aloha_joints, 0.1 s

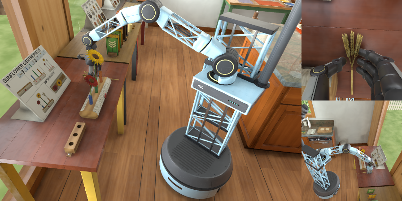R joints 68 61 4 65 -4 53 79, 407 -788 35, 1 -1 -100, -80 -60 0, 29, tips 0 -27 176, 30 25 178, 0 25 178, -30 25 178. Torso joints 502. Base. Camera 1142 337 881, -61 -48 -63, -66 75 7
[1.189, 1.065, 0.064, 1.132, -0.068, 0.931, 1.374, 0.19, 0.000, -0.027, 0.176, 0.030, 0.025, 0.178, 0.000, 0.025, 0.178, -0.030, 0.025, 0.178, 0.502, 0.000, 0.000, 0.000]

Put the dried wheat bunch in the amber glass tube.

[1.189, 1.064, 0.064, 1.133, -0.068, 0.931, 1.374, 0.12, 0.000, -0.023, 0.176, 0.030, 0.020, 0.178, 0.000, 0.019, 0.178, -0.030, 0.020, 0.178, 0.502, 0.000, 0.000, 0.000]
